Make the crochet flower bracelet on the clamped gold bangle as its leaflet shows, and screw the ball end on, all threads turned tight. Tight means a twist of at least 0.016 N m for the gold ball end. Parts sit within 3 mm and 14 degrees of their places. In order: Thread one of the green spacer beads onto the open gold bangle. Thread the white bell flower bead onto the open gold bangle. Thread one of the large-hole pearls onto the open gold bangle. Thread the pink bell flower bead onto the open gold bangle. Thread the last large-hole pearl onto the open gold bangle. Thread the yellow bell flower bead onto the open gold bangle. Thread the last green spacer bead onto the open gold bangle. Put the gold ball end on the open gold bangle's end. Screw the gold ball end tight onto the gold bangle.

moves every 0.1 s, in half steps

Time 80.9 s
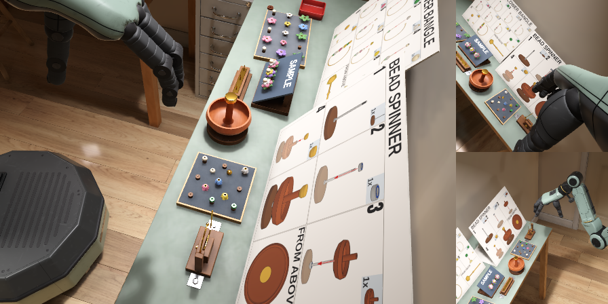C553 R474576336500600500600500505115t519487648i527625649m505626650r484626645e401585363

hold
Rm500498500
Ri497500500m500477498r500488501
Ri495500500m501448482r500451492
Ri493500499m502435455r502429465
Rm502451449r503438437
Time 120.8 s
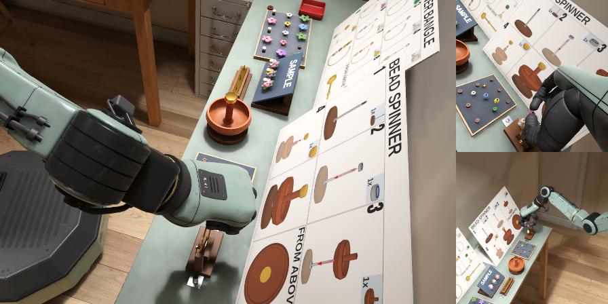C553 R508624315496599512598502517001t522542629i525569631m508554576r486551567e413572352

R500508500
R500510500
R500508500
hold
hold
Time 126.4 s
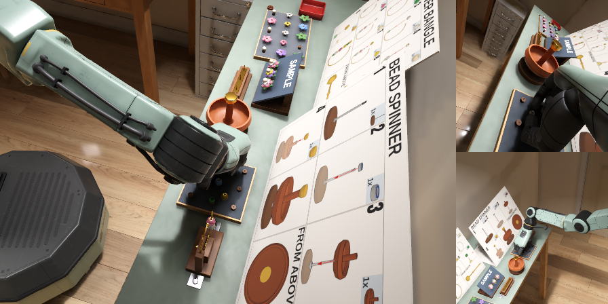C553 R508648349500600500547500588003t522540629i524572631m508552589r486549580e427564359

Ri501495500
Rt500504500i500495500
Rt500499500i500499500
Rt500501498i500498498m500500499r500500499
Rt501502498i501497498m500500496r500500496
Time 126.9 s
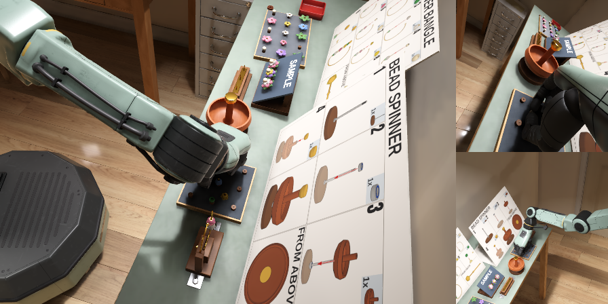C553 R508648350500600500547500588000t522543629i525567631m508552589r486549580e427564359

Rt501504498
Ri501496499m500500496r500500496
R500496500t500504499m500500496r500500497
R500490500i500496498m500500496r500500497
R501482502i500496498m500500496r500501497
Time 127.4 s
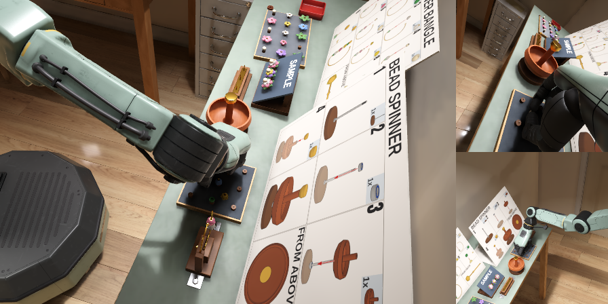C553 R508647349500600500547500588000t522544628i525567631m508553583r487549574e426565359

R501472502m500500496r500501497
R500466500
R498474501t501504498m500500497r500501497
R498488501m500501497r500501497
hold
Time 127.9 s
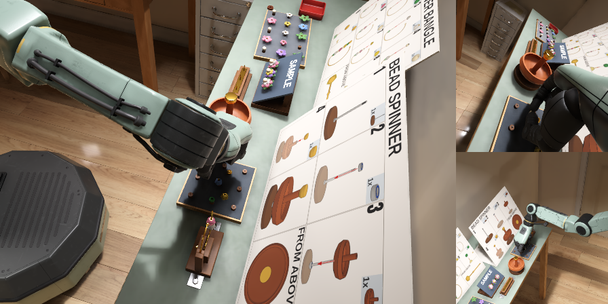C553 R508640350500600500547500588000t522544628i525567631m508553578r486550569e424568360

Rm500501498r500501498
hold
R501490496499504498500
R501472489499510498500
R497462476499518496500
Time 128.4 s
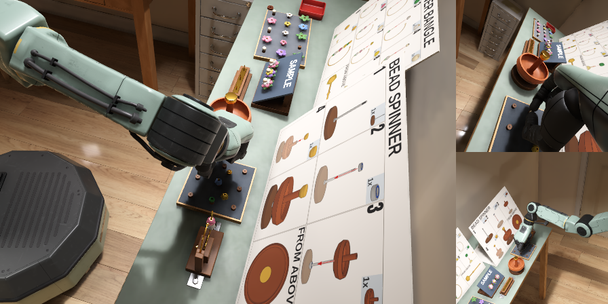C553 R508637349501600500550500586000t522544628i525567631m508554576r486551567e422569361

R495466460498528492500
R496474449499534490500
R498478449500536494500
R498478449501536498500
R499478452499536498500
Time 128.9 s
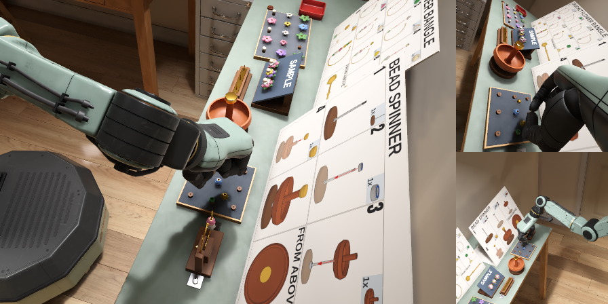C553 R508629336506600499574496567000t522544628i525567631m508554576r486551567e413576359

R499476452500536500500
R499472454503536503500
R501472452504536505500
R500470450504536507500
R500474450502530508500
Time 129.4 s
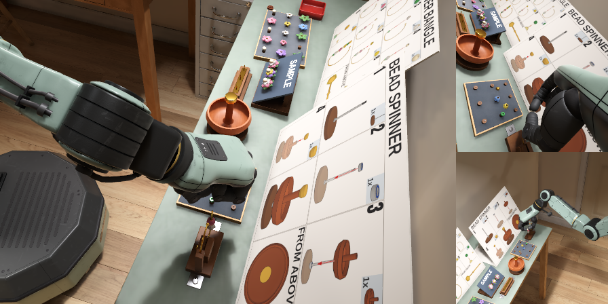C553 R508622322502600500593498537000t522544628i525567631m508554576r486551567e411576357

R499484454501524504500
R499498469501516502500
R500508485
R501508496
hold
